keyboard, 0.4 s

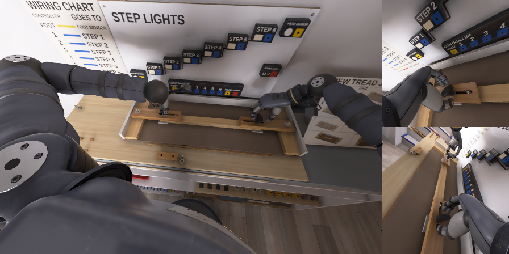R 307 488 380, 0 100 0, -93 0 36, 39, tips 15 20 124, 23 74 125, 6 74 125, -10 40 66, -22 39 60. L -121 487 427, 1 100 0, 32 0 -95, 38, tips 15 -20 124, 23 -73 126, 7 -73 125, -10 -40 66, -22 -39 59. Base. Head 26 56. Camera 1469, 0 83 56, 100 0 0

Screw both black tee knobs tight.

R> q27 x11 thumb 0 5 0 index 0 -5 0 middle 0 -6 0 L> s1 q27 x13 thumb 0 -5 0 index 0 9 0 middle 0 7 0
